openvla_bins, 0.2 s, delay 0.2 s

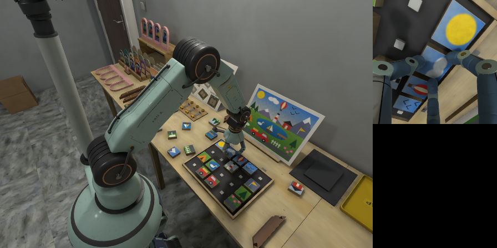R 222 131 966, 3 73 69, 79 -44 43, 41, tips 0 -25 145, 28 12 146, -28 12 146. Base. Camera 805, -4 -73 -69

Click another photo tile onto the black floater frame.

128 128 128 128 128 128 117 128 123 128 134 131 128 122 132 128 128 128 128
